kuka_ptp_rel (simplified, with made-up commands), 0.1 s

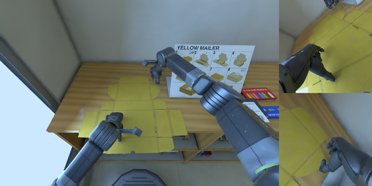R joints 72 11 -65 47 55 -69 16, 647 -98 43, -23 -6 -97, 93 27 -24, 28, tips 16 17 107, 17 76 108, 6 43 74, -10 40 66, -21 39 59. L joints 6 16 -38 134 -11 -97 39, 346 94 17, 5 0 -100, -100 -2 -5, 72, tips 15 12 123, 15 -106 124, 6 -43 74, -10 -40 66, -21 -39 59. Torso joints 303. Base. Head 0 47. Camera 88 0 571, 66 0 -75, 0 -100 0

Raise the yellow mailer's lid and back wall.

R: PTP_REL {A1 0.20, A2 -0.40, A3 0.02, A4 -0.84, A5 0.22, A6 -0.28, A7 -0.44}
L: PTP_REL {A1 -0.62, A2 0.37, A3 -0.48, A4 0.24, A5 -1.16, A6 1.16, A7 0.45}
